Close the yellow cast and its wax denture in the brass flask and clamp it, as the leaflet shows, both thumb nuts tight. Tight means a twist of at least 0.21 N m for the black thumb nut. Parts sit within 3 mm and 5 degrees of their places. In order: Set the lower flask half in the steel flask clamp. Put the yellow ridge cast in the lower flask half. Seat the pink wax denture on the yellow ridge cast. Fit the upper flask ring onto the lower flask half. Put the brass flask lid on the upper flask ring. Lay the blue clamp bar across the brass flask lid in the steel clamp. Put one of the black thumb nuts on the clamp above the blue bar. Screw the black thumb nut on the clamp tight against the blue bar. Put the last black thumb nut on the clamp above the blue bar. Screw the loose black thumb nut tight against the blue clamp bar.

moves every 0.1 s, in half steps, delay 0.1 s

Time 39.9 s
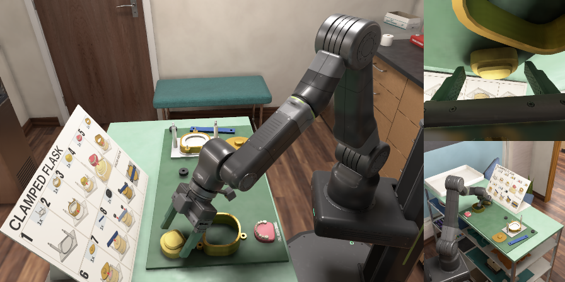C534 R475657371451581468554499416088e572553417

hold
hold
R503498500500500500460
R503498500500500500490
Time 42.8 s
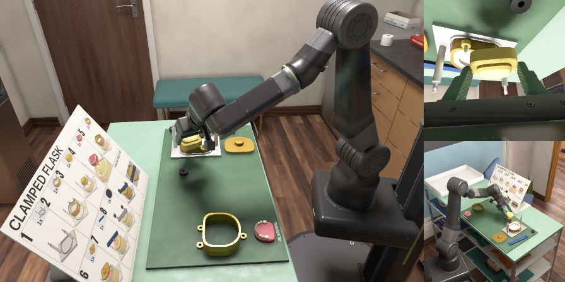C534 R482639459480581554406499467067e573549436

R515528575502546499500
R510528545502530499500
R507522522500514500500
R505512509
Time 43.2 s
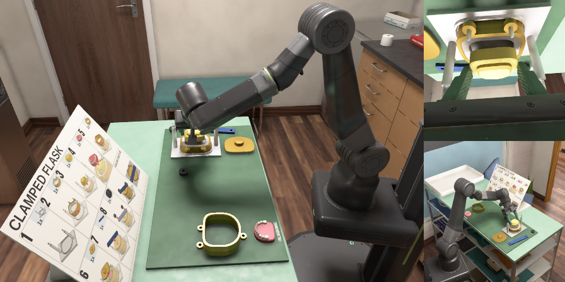C534 R484646473497581558400500495067e566552438

R502502503500502500500
hold
R502498499
hold
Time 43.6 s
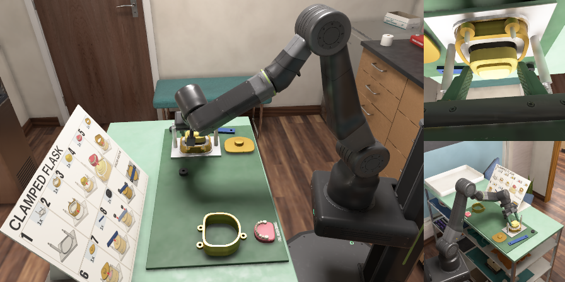C534 R484646473498581558400500496067e565553438

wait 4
R502498499
hold
hold
R503498500
hold
R503500500
R503504500501500502500
R504508502
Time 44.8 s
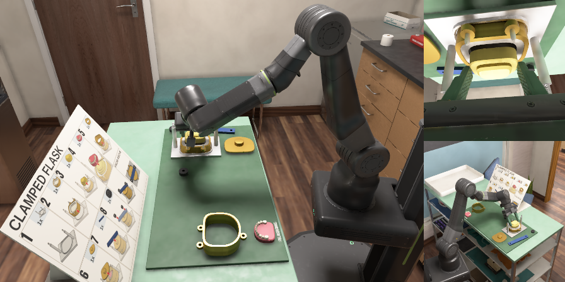C534 R484647473497581558400499496067e565553438

R504512502
R503514500
R502514499
R500510500
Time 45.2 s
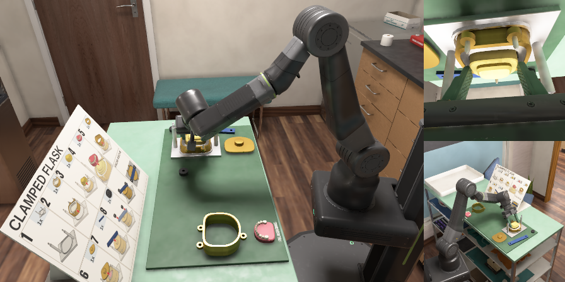C534 R485650473497581559400499496067e563553438

hold
hold
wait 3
R501504502498498501510
hold
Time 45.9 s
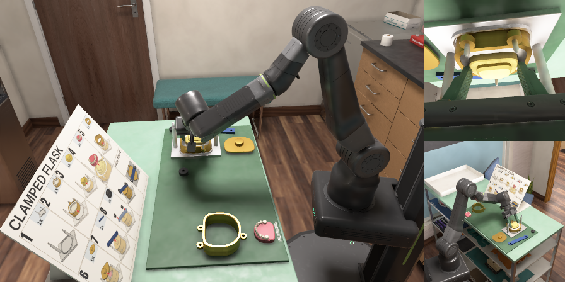C534 R484650473497581559400499496067e563553438

R503504500500500500500
hold
hold
hold
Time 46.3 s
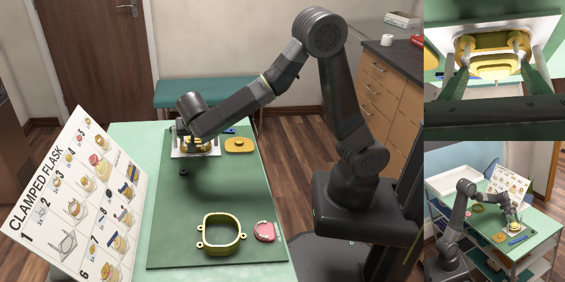C534 R484650473497581559400499496077e563554438

R503494500
R505484496498498501500
R512474480498492501500
R524468459500482500500
R536468436500472500500
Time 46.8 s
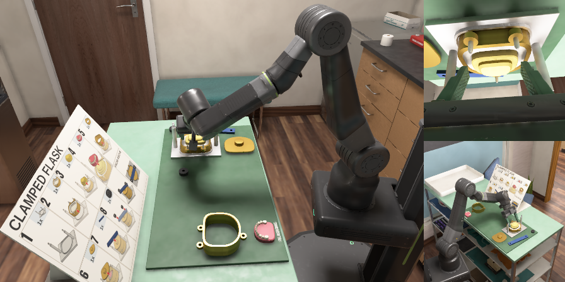C534 R486647470494581558400499491077e569551437

R548474415498462501500
R555484401497456500500
R558494399499454498500
R558498399499454498500
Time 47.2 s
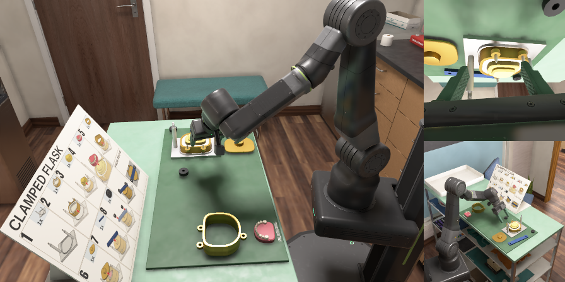C534 R497642451477581553407499462077e587544435

R559500396499454498500
R559500396499452498500
R559500396499452498500
R560502395498454497500
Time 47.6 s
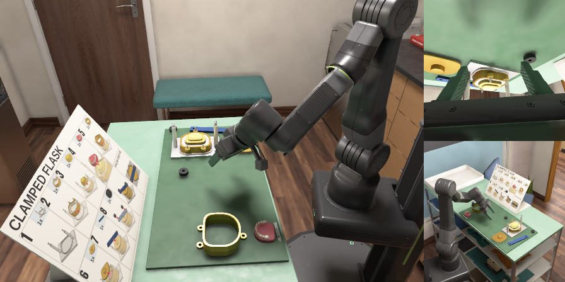C534 R510642428460581543427500432077e601542436

R559502393498454497500
R559504393498452497500
R559508393498452497500
R559512393499454498500
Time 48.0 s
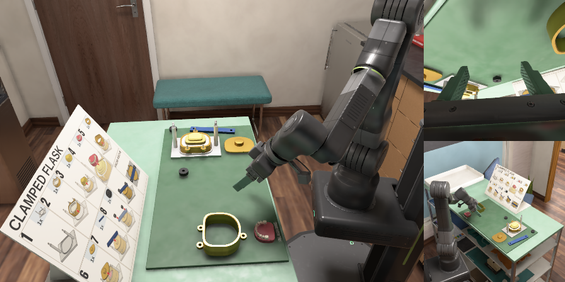C534 R525643402448582524459500409077e608541438

R559514396499454498500
R553512408498460497500
R542510427498468497500
R526506452499478498500
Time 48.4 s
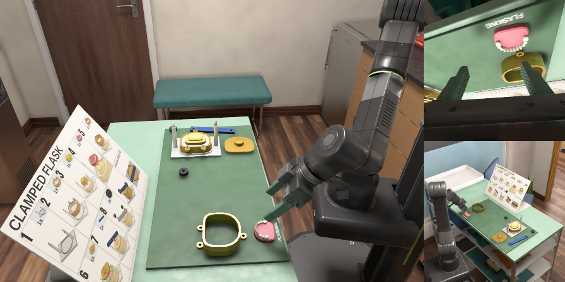C534 R536645382444583507488500401077e610541437

R511502481
hold
R498500501
hold
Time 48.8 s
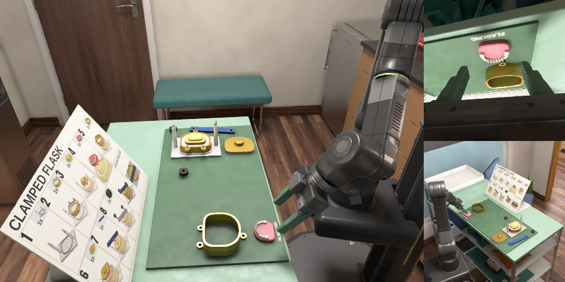C534 R538646380444583505492500400077e610541436

hold
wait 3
R498500501
R497500502
hold
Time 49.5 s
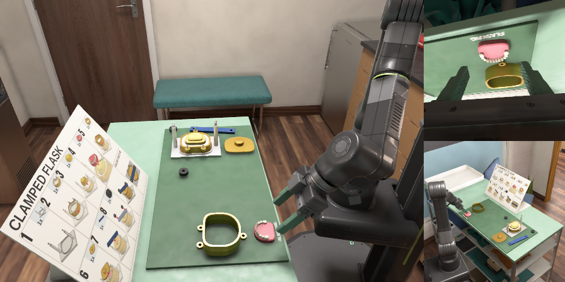C534 R537646380444583505492500400077e610541436

hold
R501500502
R500502503
R494512502500498500500
R488524501
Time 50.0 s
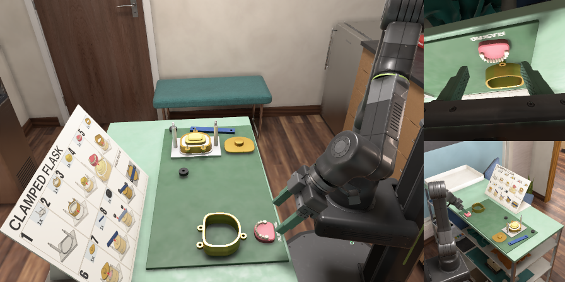C534 R536648380444583504493500400077e609541435

R482536504499496498500
R477542503
R477542503498498501500
R481536502
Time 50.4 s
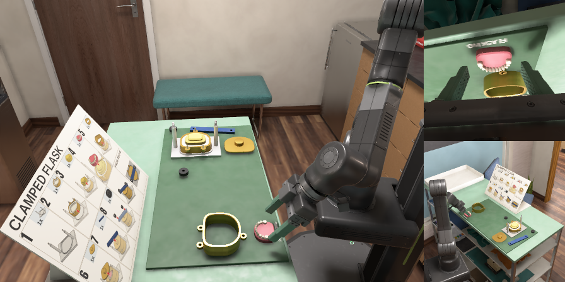C534 R532657380444583503495500400077e604542428

R488524501
R494514502
hold
hold
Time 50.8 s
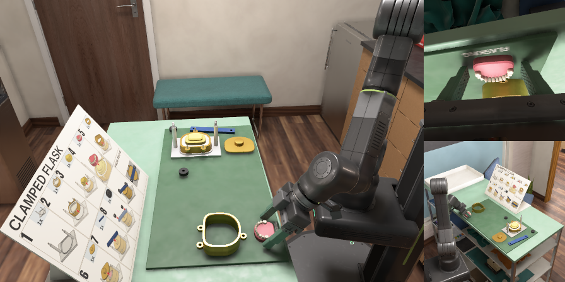C534 R530660380444583503495500400077e602543425

hold
R498500501500500500476
hold
hold
hold
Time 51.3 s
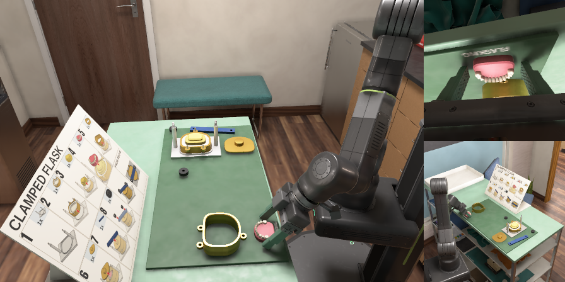C534 R530660380444583503495500400057e602543425

hold
hold
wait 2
R497486510500504500500
R492470522500508500500
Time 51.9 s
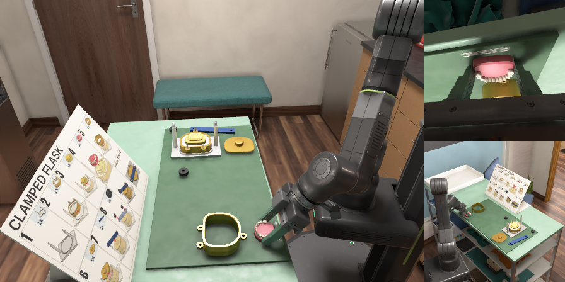C534 R530658381444583504493500400058e602543426

R478456547500520500500
R464448571500530500500
R456450590500540500500
R450458602500546500500
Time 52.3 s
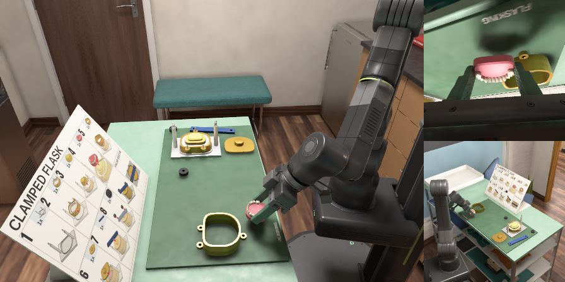C534 R523648395447583514473499404058e605541434

R446472610503550500500
R446482616503552500500
R444490617501552502500
R444494617501552502500
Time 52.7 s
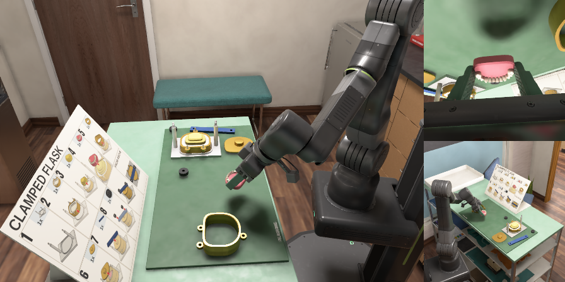C534 R509644422458584535436499423058e601542435

R446496616503552500500
R447496615503552500500
R447496615501554502500
R447496615501554502500
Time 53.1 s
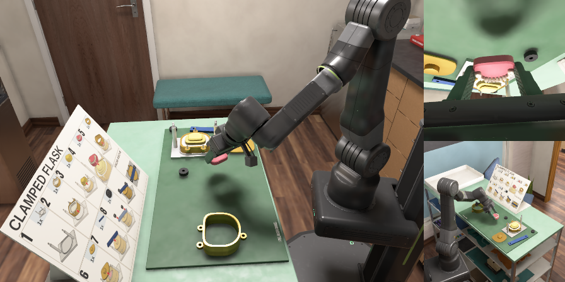C534 R497643446475584549411499455058e589544435

R447494615503552500500
R449496611503550500500
R457502597501546502500
R464506581501538502500
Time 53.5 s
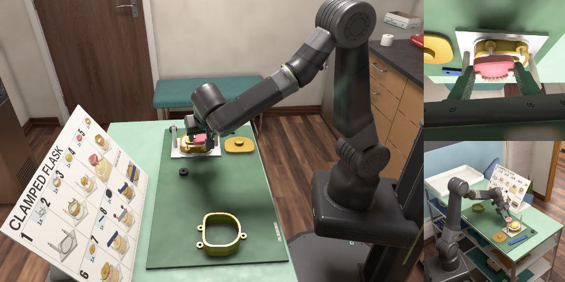C534 R488643466492583554401500485058e572549437

R478510553502524499500
R490514526502512499500
R499508508501504502500
R501502502
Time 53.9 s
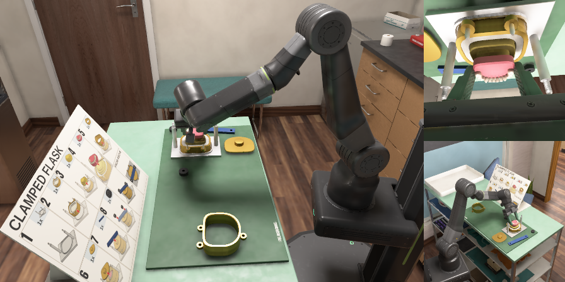C534 R484645474498583556400500497058e565552439

hold
hold
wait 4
R504498499
hold
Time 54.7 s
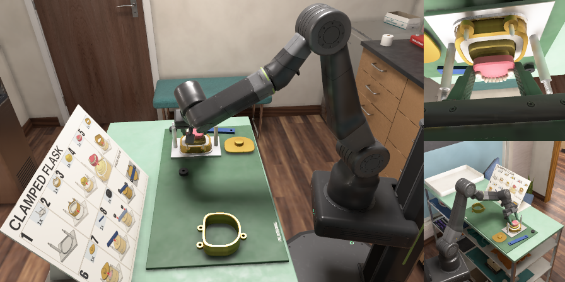C534 R484645474498583556400500497058e565552439

hold
R503498500
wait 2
R503500500
R501504502
R501508502
